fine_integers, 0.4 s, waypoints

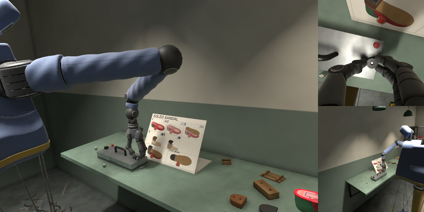R 604 -264 73, 0 0 -100, 7 -100 0, 19, tips 0 -21 176, 15 20 177, -15 22 178. Base. Camera -291 -1168 620, 77 61 -20, 60 -79 -8
60360,-26371,7268,31390,1090,-20,1926,0,-2093,17578,1517,1973,17718,-1517,2194,17795,0,0,0

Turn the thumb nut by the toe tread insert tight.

60389,-26458,7255,29279,-11368,-89,521,0,272,16481,1517,367,17116,-1517,69,16946,-4,-38,-1
